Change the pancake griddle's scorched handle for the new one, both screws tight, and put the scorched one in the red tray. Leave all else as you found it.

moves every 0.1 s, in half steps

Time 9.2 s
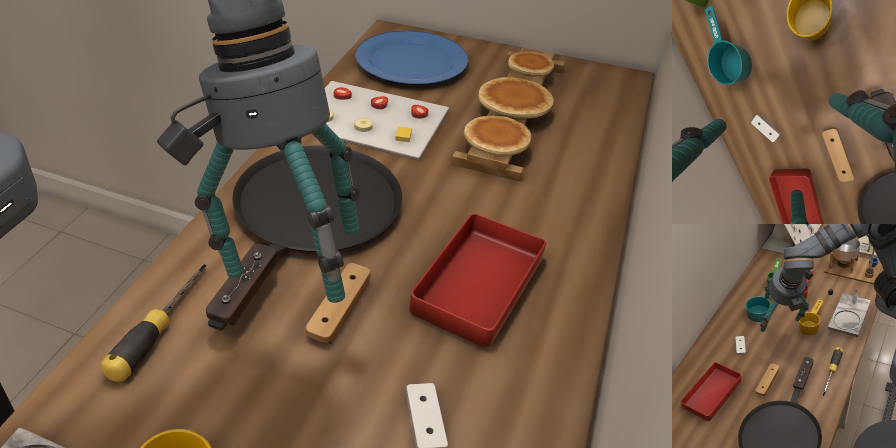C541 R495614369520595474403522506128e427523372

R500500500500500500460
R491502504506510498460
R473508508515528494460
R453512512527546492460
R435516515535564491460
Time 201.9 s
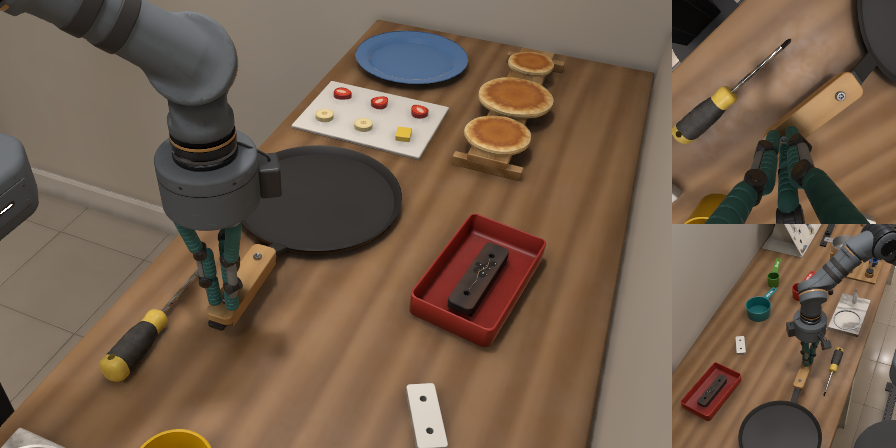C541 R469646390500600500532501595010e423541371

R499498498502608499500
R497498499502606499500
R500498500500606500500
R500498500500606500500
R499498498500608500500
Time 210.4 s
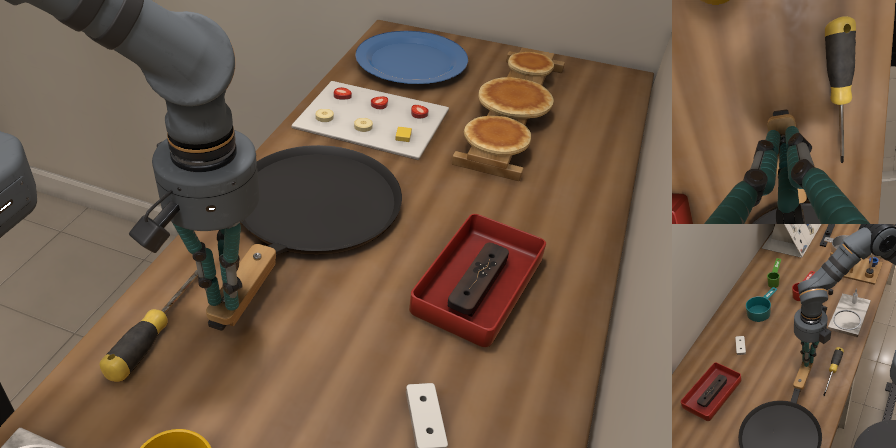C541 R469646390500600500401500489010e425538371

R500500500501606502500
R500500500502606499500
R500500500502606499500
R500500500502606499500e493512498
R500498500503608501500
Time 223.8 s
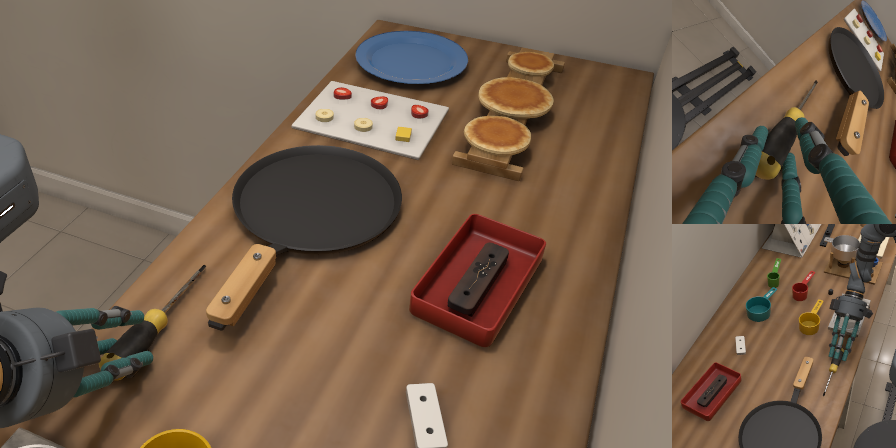C541 R442654379529564571524423560039e406549333

R500496500
R500476500497500499500
R500452500496500500500
R501432502493498498500
R504420505490496497500
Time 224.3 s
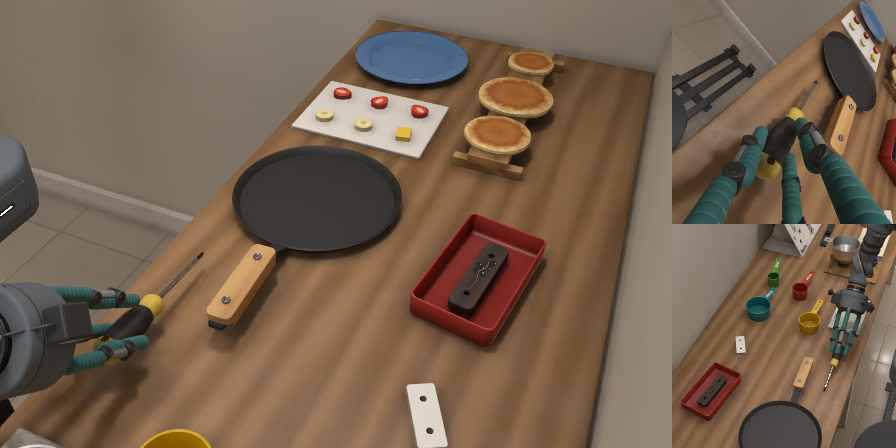C541 R442644379530567568523426563039e400540337

R515418518476492494500
R526422529465490492500
R530432538460488492500
R532442537458488492500
R532448533460488492500
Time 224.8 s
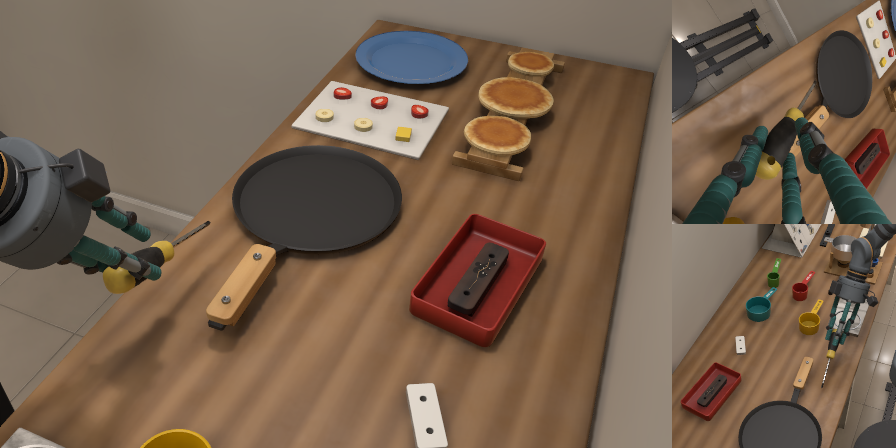C541 R448625386529584546512449585039e384522352

R532452533463488493500
R530456533464488497500
R532458533463488497500
R535460534456486498500
R538462537451484500500
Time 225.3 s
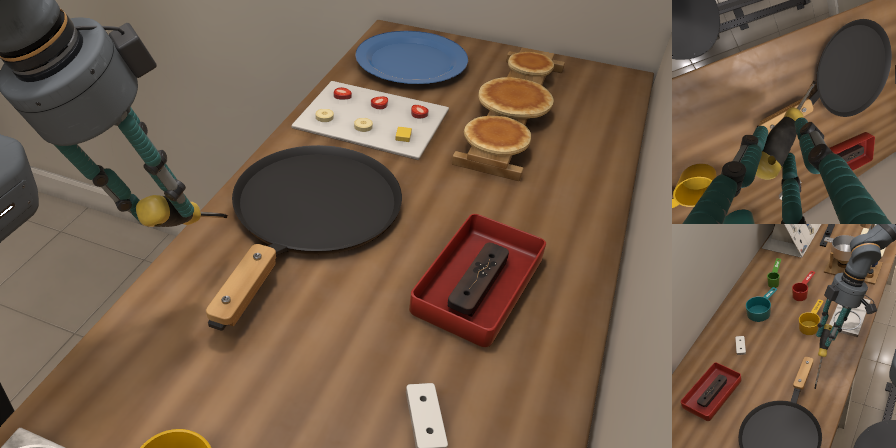C541 R456613395529594516497484599039e387520356

R540466538445482502500
R543472539441480503500
R544478541439480504500
R541484540440482506500
R539486539442482510500
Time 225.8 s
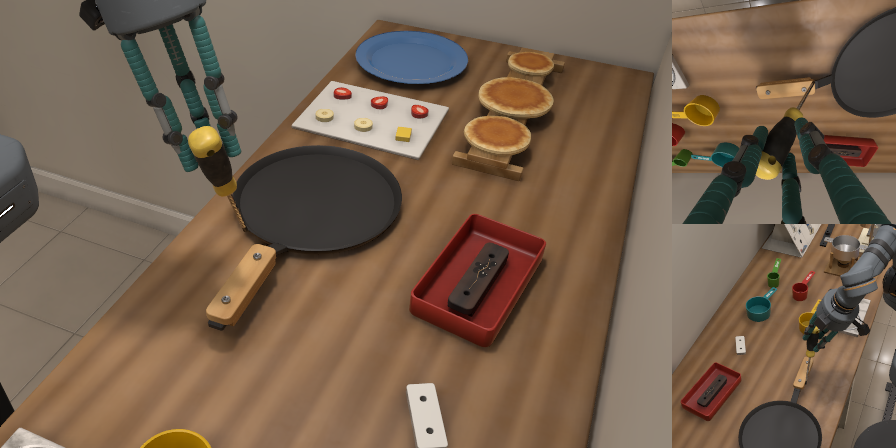C541 R468604406528592472479535591039e412525381

R535488536445484513500
R526492529457490510500
R515496518471492507500
R505500507482496505500
hold
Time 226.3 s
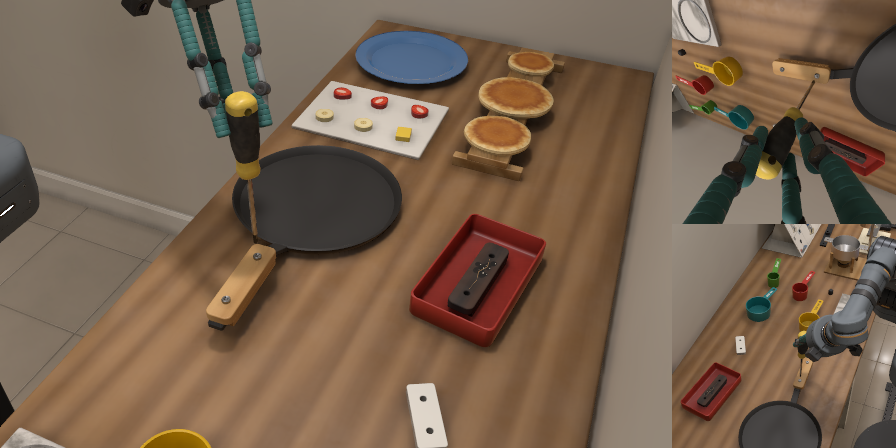C541 R475601414526579445467561572039e426532404

R499502498
hold
hold
hold
hold
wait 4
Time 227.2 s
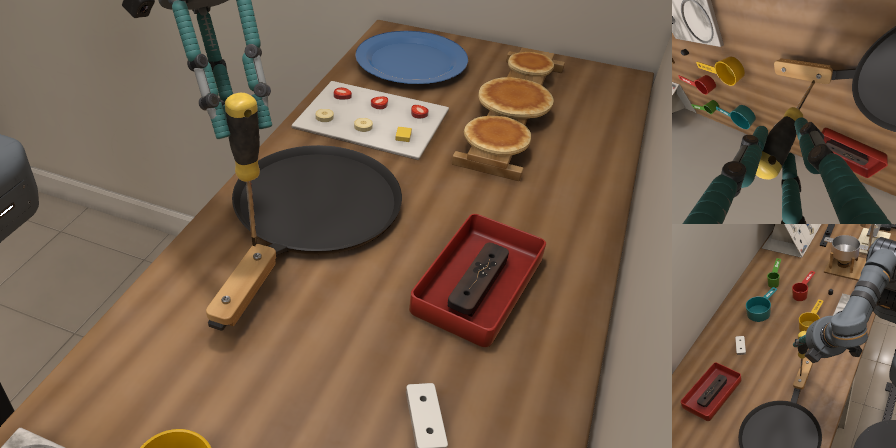C541 R475602413526579445467561572039e426532404

R501512497502496499500
R501526497504492500500
R499524498
R499514498502498499500
R500508500
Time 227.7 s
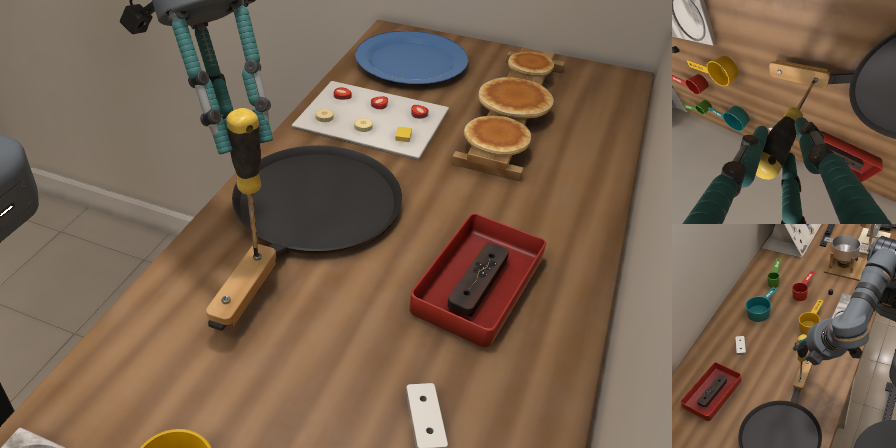C541 R475606413528580447465560572039e425533402

R500506500500502500500
R503504501500516500500
R503504503501530502500
R505504502501534502500
R505504502500536500500
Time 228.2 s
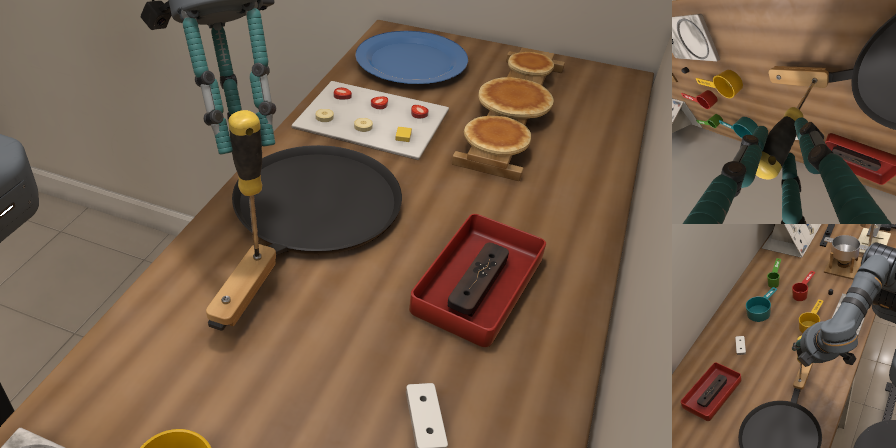C541 R476607413518580443478560577039e430535407

R503504501502536499500
R504502499502536499500
R504504499502536499500
R504504499500538500500
R504504499500538500500
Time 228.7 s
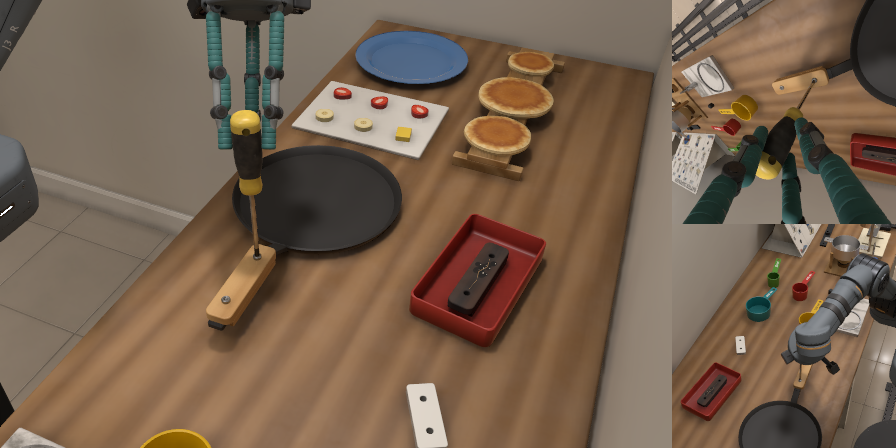C541 R477607413499580440504560580039e440539413

R504504499500536500500
R503504497500536500500
R501502497502536499500
R501502497502536499500
R501504497500538500500
